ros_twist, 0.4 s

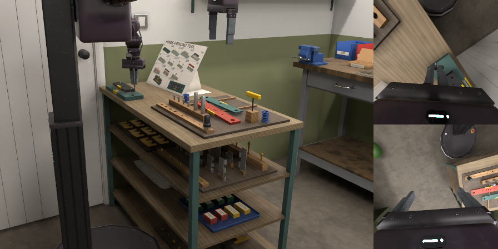R 339 -370 1236, 0 0 -100, 0 100 0, 110. L 260 488 922, 0 0 -100, -85 53 0, 8. Base. Camera -157 -1420 1361, 33 89 -33, 94 -34 1

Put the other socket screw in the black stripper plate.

right_twist: {linear: {x: 0.000, y: 0.002, z: 0.001}, angular: {x: -0.01, y: 0.00, z: 0.00}}
right_gripper: {position: 0.110}
left_twist: {linear: {x: -0.052, y: 0.179, z: 0.000}, angular: {x: 0.00, y: -0.01, z: 0.59}}
left_gripper: {position: 0.000}
cmd_vel: {linear: {x: 0.000, y: 0.000}, angular: {z: 0.000}}
